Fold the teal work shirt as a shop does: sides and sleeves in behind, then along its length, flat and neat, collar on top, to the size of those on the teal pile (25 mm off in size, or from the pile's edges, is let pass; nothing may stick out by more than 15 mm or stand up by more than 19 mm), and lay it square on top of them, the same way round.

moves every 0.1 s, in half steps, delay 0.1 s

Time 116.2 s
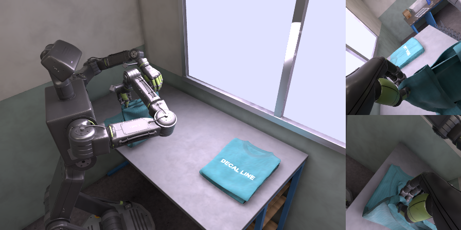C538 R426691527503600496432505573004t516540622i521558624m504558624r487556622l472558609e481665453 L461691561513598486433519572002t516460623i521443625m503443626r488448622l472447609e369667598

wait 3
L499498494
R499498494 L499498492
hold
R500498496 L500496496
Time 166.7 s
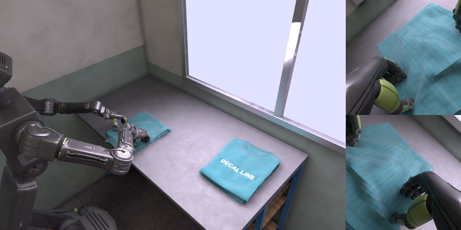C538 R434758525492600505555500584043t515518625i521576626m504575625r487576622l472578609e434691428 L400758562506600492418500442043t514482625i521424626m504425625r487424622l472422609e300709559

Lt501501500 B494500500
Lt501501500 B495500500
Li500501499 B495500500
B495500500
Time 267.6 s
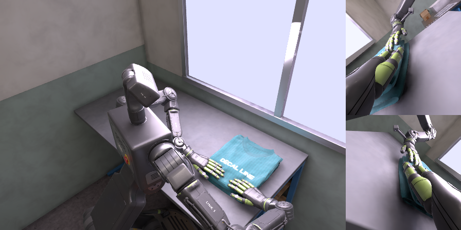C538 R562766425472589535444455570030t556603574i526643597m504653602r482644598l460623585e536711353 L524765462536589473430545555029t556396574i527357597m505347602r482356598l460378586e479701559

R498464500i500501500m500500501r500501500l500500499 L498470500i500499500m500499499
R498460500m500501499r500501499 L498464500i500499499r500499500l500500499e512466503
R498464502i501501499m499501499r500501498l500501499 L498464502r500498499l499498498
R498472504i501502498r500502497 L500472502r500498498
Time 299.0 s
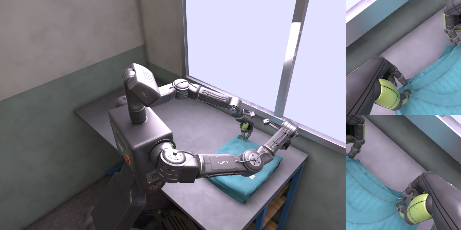C538 R614750488469594488552528580000t516537622i517554622m507543568r490540561l479540555e562696422 L585750516489594468420473446000t516464622i517443623m506457572r490459564l479461558e498681544

Ri499502501m500500497r500501498l500501498 Lt500501501i500499501m500500497r500500497l500500498
Rt499498501i499502501m500501498 Lt499502501i499498501m500500497r500500497l500500498
Rt500499501m500501500r500501500 Lt499503501i499498501m500500497
Rt500499501m500500502r500501501l500500501 Li499498501m500499498r500499499l500499499
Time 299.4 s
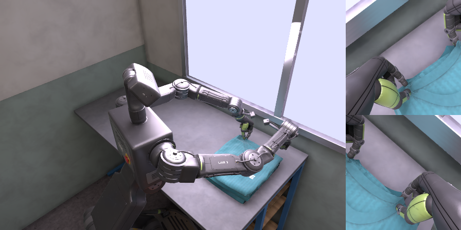C538 R614750488469594488552528580000t515536623i516556624m507544565r490541558l478541553e562696422 L585750516489594468420473446000t516464623i516443623m506457569r490460561l479460555e498681544

Rt500499501i500501501m500500503r500500502 Lt500502501m500500501r500499501l500500501
Rt500498501r500500502l501499502 Li500499501m500500502l500500502
Rm500500503r500500502l501499502 Lt500501501i500499501m500500503r500500502
Rt500499500r500500502l500499502 Lr500500502l500500502
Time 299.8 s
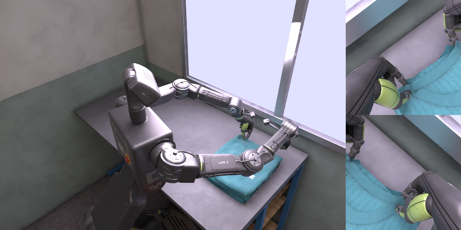C538 R614750488469594488552528581002t515535624i516558625m507544568r490541561l479540555e562696422 L585750516489594468420473446003t515467624i516440625m506456569r490459561l479460555e498681544

Rm500499502r500500502l500500502 Lm500500502r500501502
Rm500500502r500500502 Lt500499500i500501500m500500502l501501502
Lr500500501
Rl500500501
Rm499500501r499499501 Lm500500501r499500501
Rt500499500i500502500 Lt500501500i500499500m500500501l500500501
Rt500497500i499504500m500500502r500500502l500500501 Lt500502500i499497500m500500502r500500502
Rt500496501i499505501m500500502r500500502 L496496500t500503500i499497500r500500502l500500502
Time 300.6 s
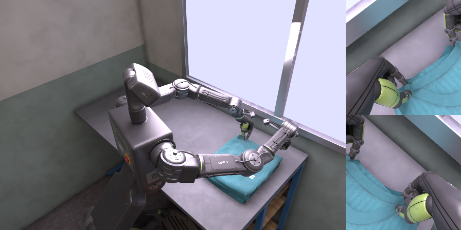C538 R614750488469594488552528580002t515534624i516558625m506544572r490540564l478540558e562696422 L585750516489594468420473446003t515466624i516440625m507456572r490460564l479461558e498681544

Li499497500l500500501
Rt500497501l501499501 Lm500500501
Rt500501500i500498500 Lt500499500i500501500
Rt500507498i501494498m500500499r500500499l501500500 Lt501494499i501506499m500500499r500500499l500500499
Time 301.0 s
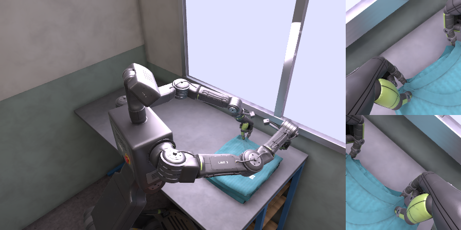C538 R614750488469594488552528581008t515530625i515562626m506544574r490540566l479539559e562696422 L584750516489594468420473446007t515469624i515437625m507456574r490460566l479461560e498681544

R496496500m500500497r500500497l500500497 Lt501491498i502509498m500500497r500500497l501500497
R496496500t500505499 Li501508498
Rm500500497r500500497 L498496498t500495498m500500497r500500497l501499497
Ri500499500m500500497r500500497l500501498 Lt500496499i500503499m500500497r500500497l501499497
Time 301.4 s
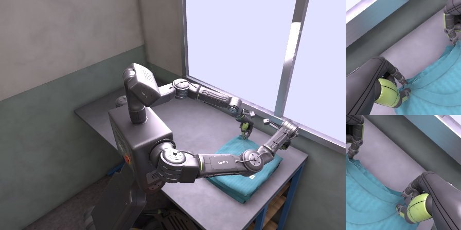C538 R614750488469594488552528580000t515536623i516556624m506544571r490540563l479539557e562696422 L584750516489594468420473446000t516462623i517445624m507456572r490460563l479461557e498681544

Rm500500497 Lm500500497
R498496500m500500497r500501498l501501498 Lm500500497r500500497l500500498
Rt500503499i500499500 L496496500t500496499i500503499m500500497l500500498
R496496500m500500498r500501499l500500499 Lm500500497r500499497l500500498
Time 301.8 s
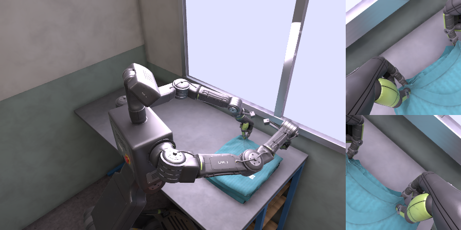C538 R614750488469594488552528580000t515536623i516555624m506544568r490540561l479540555e562696423 L585750516489594468420473446000t516462623i516445624m507456568r490460560l479460554e498680544

Ri500498500r500501498 Lm500500497l500499498
Rl500500499 Lm500500497r500499498
Rt500503500m500500499 Lr500499499l500499499
Ri500498499 Lm500499498l500499499
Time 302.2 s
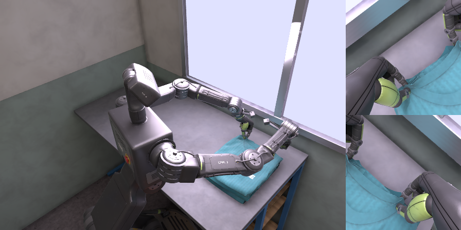C538 R614750488469594488552528581000t515537623i516554624m506544566r490542559l478540554e562696423 L584749516489594468420473446000t516461623i516445624m507456564r490459557l478459552e498680544

R496496498t500504499 Lr499499499
Rt500504499i500497499m500500499r500501499l500501499 L498498500r499499499
R496498498t500504499
R496498498
Rt500505499m500500499 Lr500499500
Ri501496499
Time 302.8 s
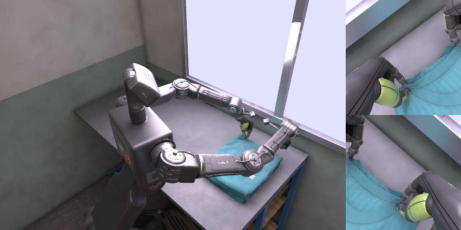C538 R613750488469594488552528580000t515538624i516554624m506544565r490542558l478541552e562696422 L584749516489594468420473446000t516461623i516445624m507455563r490458556l478458551e498680544

Rr500500499
R496496500t501505498l500500499 L498496500
R496492500t501506498i501495498m500500499 L498494500
R498490500 L498490502
R498490500r499501499 L498490502
R498492502m500501499 L498492502
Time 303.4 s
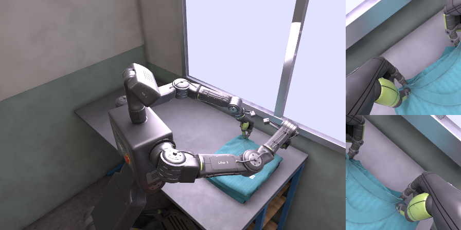C538 R614749488469594488552528580000t516538624i517553624m506544564r490542557l478541552e562696422 L585749516489594468420473446000t516461623i516445624m507455563r490457556l478458551e498680544

R498494502 L500494502
R498494502 L500494504
hold
R498494502 L500496504
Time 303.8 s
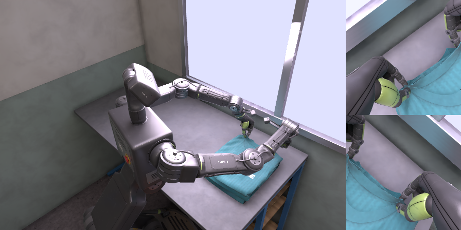C538 R614748488469594488552528580000t516538624i517553624m506545563r489543556l478541551e562695423 L585748516489594468420473446000t516461623i516445624m507455563r490457556l478458551e498680544

R500496504 L502496504
R500496504 L502496504
R500496504 L501496506
L500496504
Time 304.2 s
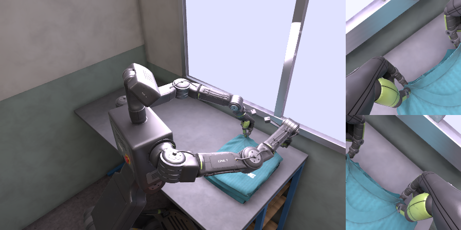C538 R615748489468594488552528580000t516538624i517553624m506545563r489543556l478541551e562694425 L586747517489594468420473446000t516461623i516445624m507455563r490457556l478458551e499680543

hold
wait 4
R496496500
hold
hold
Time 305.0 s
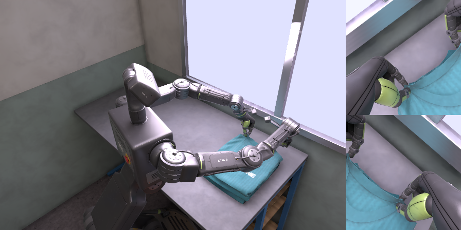C538 R615747489469594488552528580000t516538624i517553624m506545563r489543556l478541551e562694426 L586747518489594468420473446000t516462623i516445624m507455563r490457556l478458551e499680543

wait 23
Lt500496499
Lt500498499i500502499m500501501r500500501l500500501
Lt500504501i500496501m500502504r500502504
Lt500509501i499490501m500503508r500502508l501502504
Lt500510501i499490501m499501506r500501504l501503507
Li499493501m499500504r500500502l501502506
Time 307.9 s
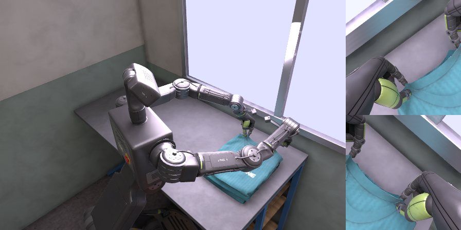C538 R615747490469594488552528580000t516538624i517553624m506545563r489543556l478541551e562694426 L586747518489594468420473446004t516467624i516439625m507458569r490459562l478460554e499680543

Lm500500502r500500502
Lt500502500i500498500m500500502l500500502
Lm500500502r500500502
L496496500m500500502r500500502
L496494500m500499502
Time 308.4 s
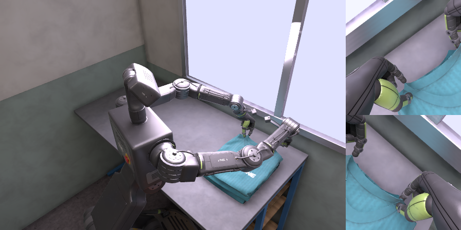C538 R615747490469594488552528581000t516538624i517553624m506545563r489543556l478541551e562694426 L586747518489594468420473446012t515473624i516434625m506457572r490459564l478461559e499680543

Lr500501501
hold
L498498498
hold
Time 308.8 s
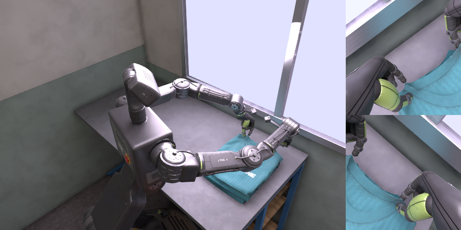C538 R615747490469594488552528580000t516538624i517553624m506545563r489543556l478541551e562694426 L586747518489594468420473446013t515473624i516433625m506457574r490460566l478461560e499680543

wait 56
Rt500505498i500497499m500499501
Rt500498500i499503501m500498503r500498504l501500501
Rt499491500i498511501m500499508r501496505l501498505
Rt499489501i498513501m500499509r500499505l501498507
Rr500500503
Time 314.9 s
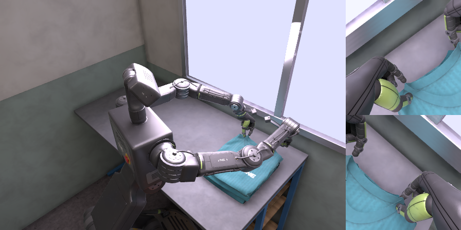C538 R615747490469594488552528580000t515536624i516557625m506544567r490541559l478541553e562694426 L586747518489594468420473446013t515473624i516433625m506457574r490460566l478461560e499680543

Rr500500502l500500504
Rm500500502r500500502l500500502
Rt501499500r500500502
R498498500r500500502 L498494500
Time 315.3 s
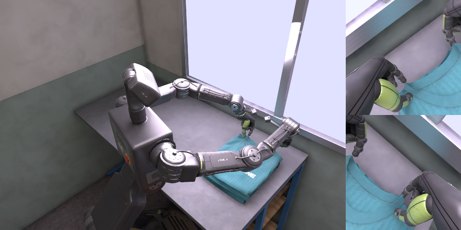C538 R615747490469594488552528581014t514527624i515567625m507543574r490540564l478539560e562694426 L586747518489594468420473446013t515473624i516433625m506457574r490460566l478461560e499680543

R500498502r500500502 L498490502
R501496506t500498500i500502500 L498484502t499502500i499498500
R503494508 L498480502
R505492508t500497500i500503500 L496478500t500503500
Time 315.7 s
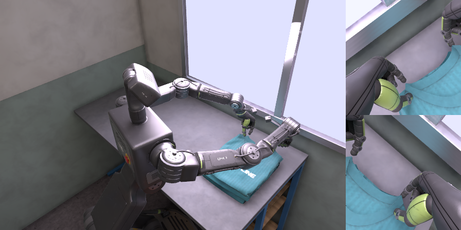C538 R616747490468594488552528581014t515526624i515567625m507543574r490540566l478539560e561693428 L587745518489594468420473446014t515473624i515433625m506456574r490460566l478461560e499679543

R501490506 L496476500i500499500
R498490504t500497500i500503500 L496478500502502498500
R498488500 L494480499504506496500
R496486500t500498500i500502500 L490480499505510493500i500499500
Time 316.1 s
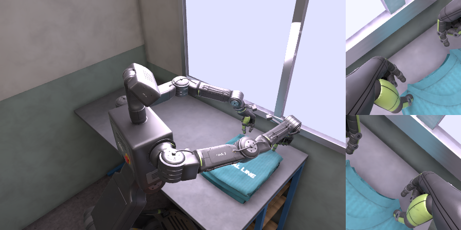C538 R618746492469594488552528580020t515523624i515571625m507543575r490540566l478539560e560689434 L587740518490595470419474447017t515476624i515431625m506456574r490460566l478461560e498677544

R496486498 L488482501507512493500
R496484498t500498500i500501500 L486484501509516491500
R496482498i500501500 L484484502511518487500
R494480499i500501500 L484486502511518485500
